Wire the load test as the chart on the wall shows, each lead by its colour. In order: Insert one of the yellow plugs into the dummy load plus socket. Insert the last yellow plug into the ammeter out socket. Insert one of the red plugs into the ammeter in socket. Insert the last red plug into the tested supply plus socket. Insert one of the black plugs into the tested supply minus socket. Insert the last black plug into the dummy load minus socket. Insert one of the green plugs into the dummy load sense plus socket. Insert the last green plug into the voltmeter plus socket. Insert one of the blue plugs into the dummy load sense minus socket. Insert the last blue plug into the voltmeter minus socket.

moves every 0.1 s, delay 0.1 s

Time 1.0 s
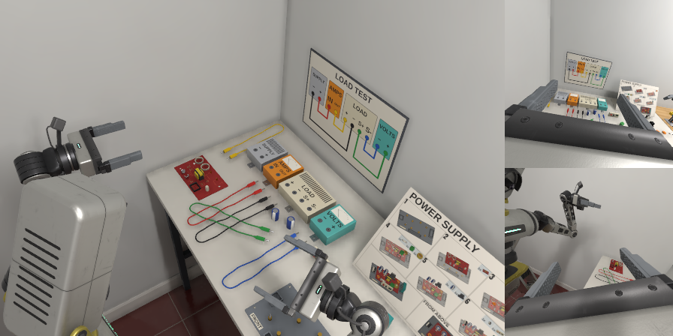C546 R510691365420507560552460575110e525736288 L430667434586507551551501414110e362727432

hold
R500497500 L500497500
R500491500e500491500 L500491500e500491500
R500482500e500482500 L500482500e500483500
R500476500e500477501 L500476500e499476500
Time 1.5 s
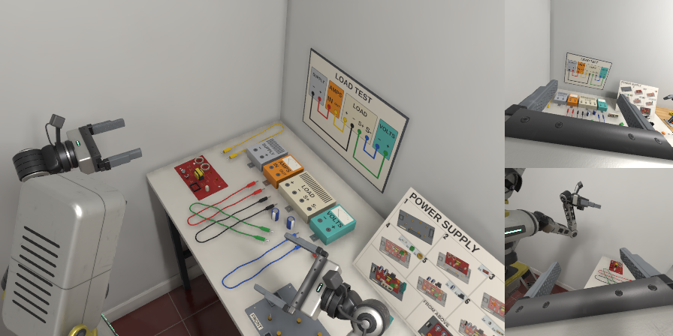C546 R510688365420507560552460575110e525735288 L430664434586507551551501414110e361725432

R500474500e501476501 L500474500e498473501
R500477500e501477500 L500476500e499476501
R500480500e500480499 L500480500e500480500
R500485500e499483499 L500485500e502486499
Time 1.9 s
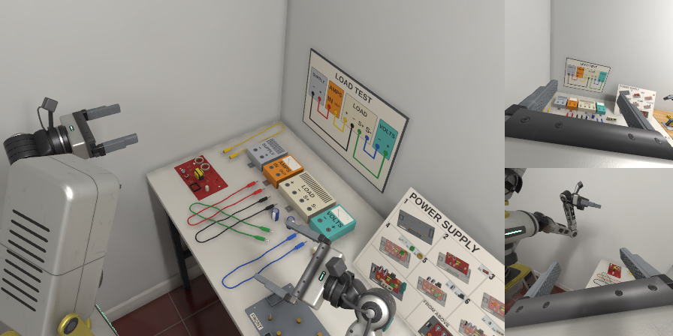C546 R510678365420507559552460575110e525724289 L430653434586507551551501414110e361714433

R500492500e498489498 L500492500e503494498
hold
hold
hold
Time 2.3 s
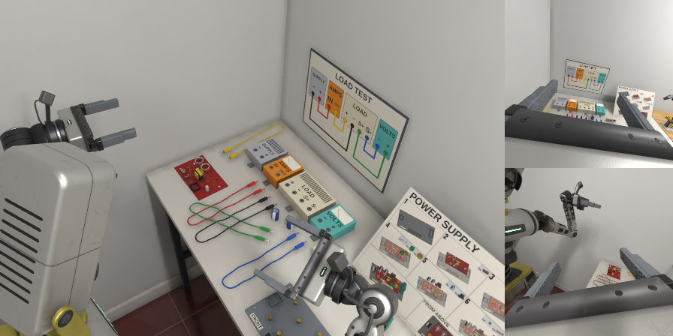C546 R510675365420507560552460575110e525720288 L430650434586507550551501414110e362711432

hold
hold
B504500508
B512500524
R500500502 L500500501 B521501541
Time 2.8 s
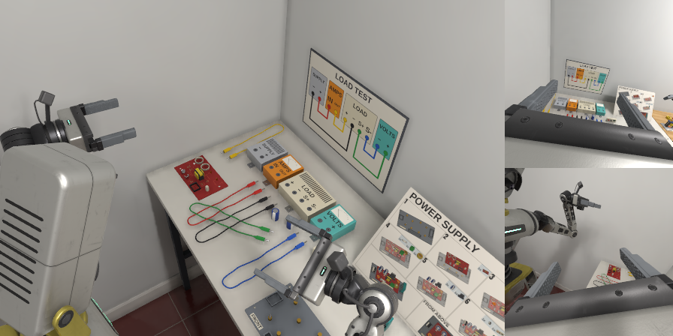C546 R509675366420507559552460576110e525720289 L429650434586507551551501414110e361711432

B527501554
B530502559
L499500500 B528501556
B522501545
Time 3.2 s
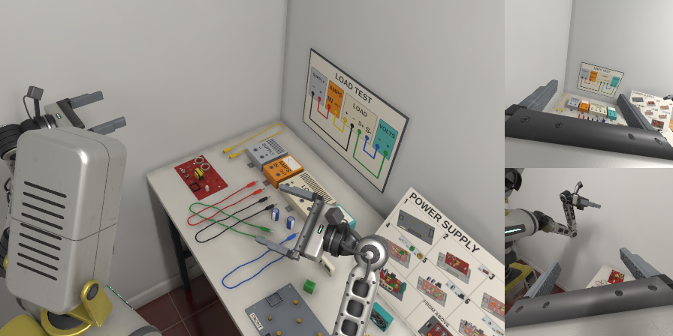C546 R508675389412507546540460583110e535720314 L418650444577507563563501423110e352710431

B514501529
L500499498 B505500510
L501500499 B501500493
B501500480
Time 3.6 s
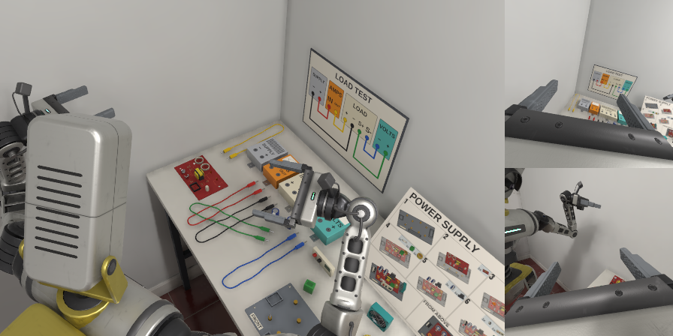C546 R505675403408507538532460586110e539720331 L411650449571507570570501429110e346710430

L501500500 B504500469
R501501500 L501500501 B507500460
R502500499 B509500451
L501500500 B510499442
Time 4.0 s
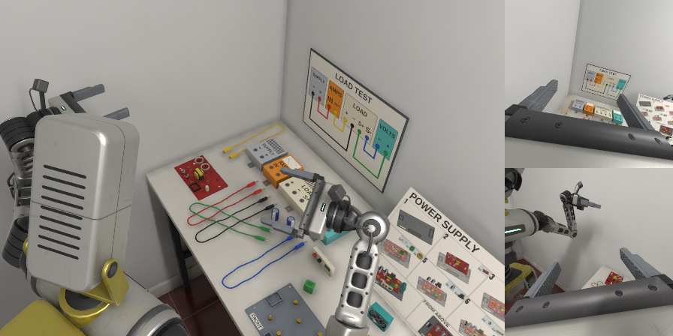C546 R512675396411507546539460583110e540720322 L422650450577507564564501423110e355710438

L501500500 B510499434
B511499429
B512499425
B513499422
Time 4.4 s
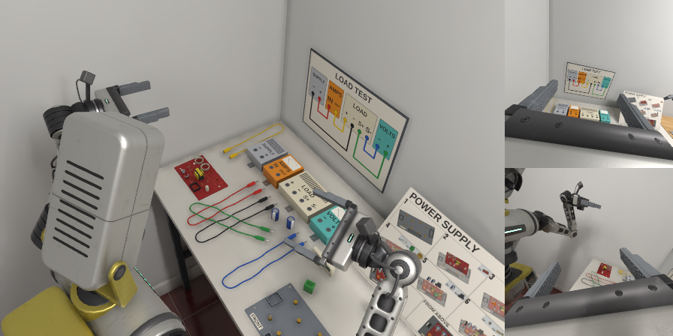C546 R526675381422507562555460574110e539720303 L449650452587507548548501412110e380710452

L501500500 B512499422
R500500499 B512499423
B512500425
B511500429
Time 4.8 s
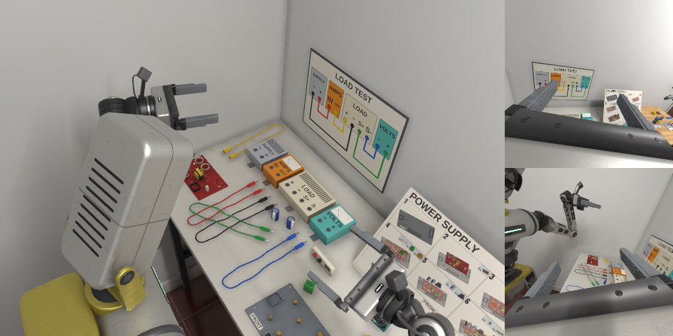C546 R539675359438507579570460559110e533720280 L480650446596507526526501403110e414710463

B510499436
B509499443
R500500500 B508500451
L499500501 B506500461
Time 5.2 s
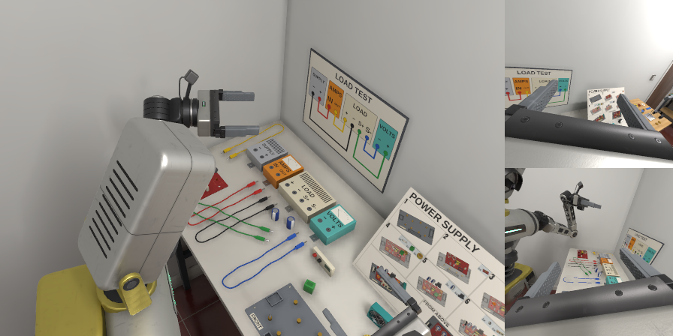C546 R545675339455507589581460544110e524720263 L505650436600507507507501400110e443710465

R499500502 B504500472
B503500483
R500500501 L498500501
L499500501
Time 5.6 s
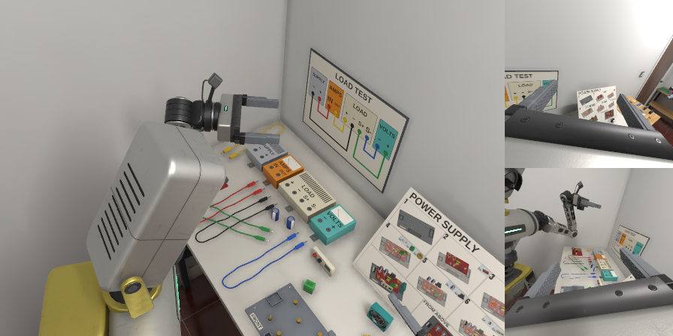C546 R547675329464507593584460536110e518720256 L515650430600507497497501400110e457710465

hold
hold
R500500500
hold
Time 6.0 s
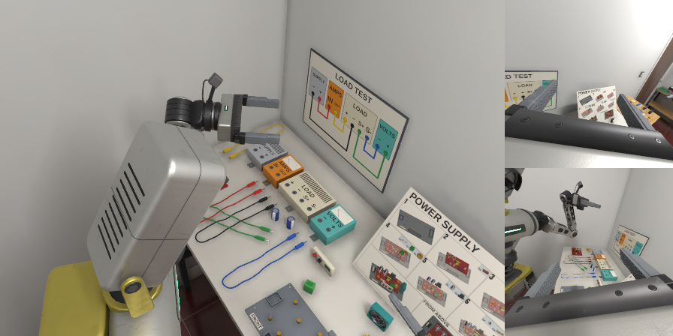C546 R547675330464507593584460536110e519720256 L515650430600507497497501400110e457710465

hold
L500501501
L498506506499499502500
L495513513498497505494
L490523523497495509500
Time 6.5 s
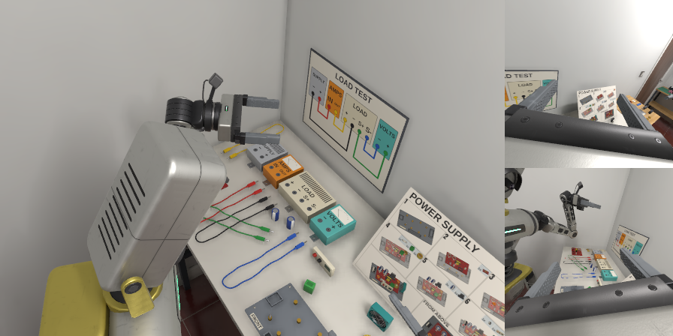C546 R547675330464507593584460536110e519720256 L515651431600508498498500400110e456711464

L487533532497494511491e485524493
L486539538496494511500e473529491
L485540540496494511492e465527491
L484540539496494512500e465523490
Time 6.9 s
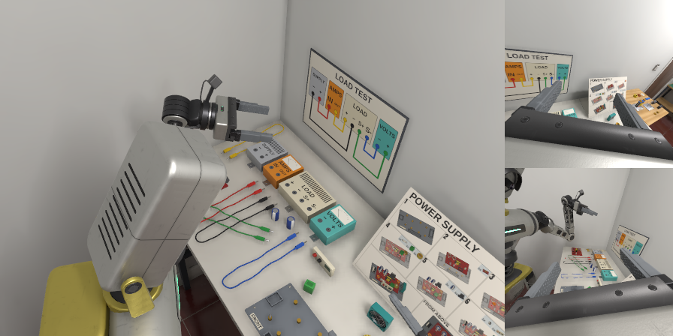C546 R547675330464507593584460536110e519720256 L510664444597522505506496400096e450721462

L484540539497493512490e465519489
L485540539497493512500e465516488
L485540540496493512490e469513488
L485541539496494512500e470509489
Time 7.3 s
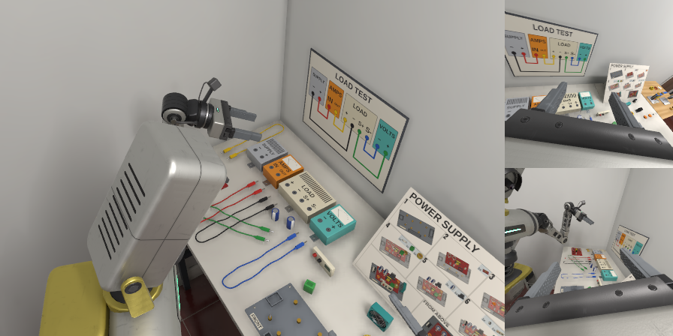C546 R547675330464507593584460536110e519720256 L503682461591539512516492402078e434730457

L485541539496494512489e472507490
L485540539497493511500e479505491
L485540539497493511490
L485541538496494512500
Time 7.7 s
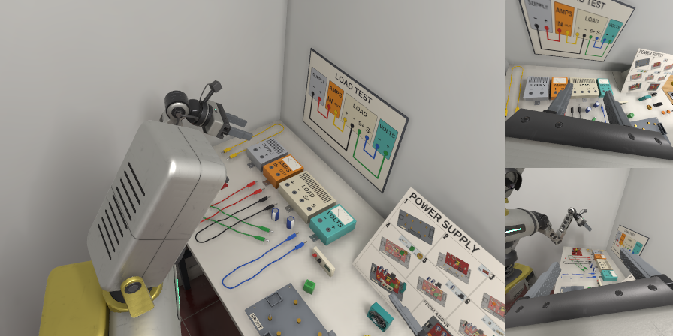C546 R547675330464507593584460536110e519720256 L497699478582555517527490404057e423734452

L485541538496494512492
L486542538497493511500
L486542538497493511493
L486542537496494512500
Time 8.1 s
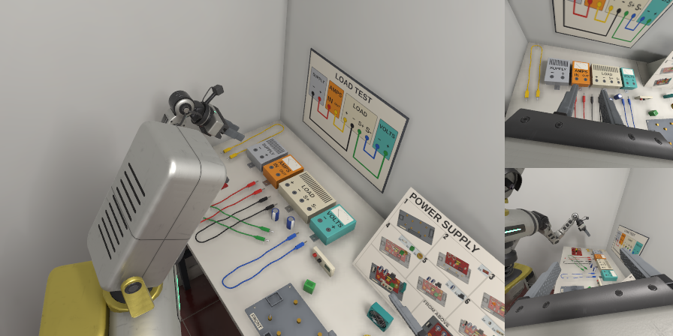C546 R547675330464507593584460536110e519720256 L490717495570569521537490408039e418734450

L487542537496494512495
L487543537497493511500
L488543537497493511500
L489544535497493511500
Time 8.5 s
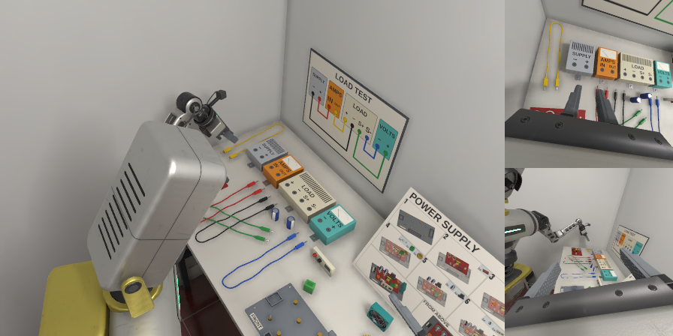C546 R547675330464507593584460536110e519720256 L484736511555581522547492412027e417731452

L491545534497494511500
L493545531497494511500e515490512
L496542527497494511500
L499532517498495509500
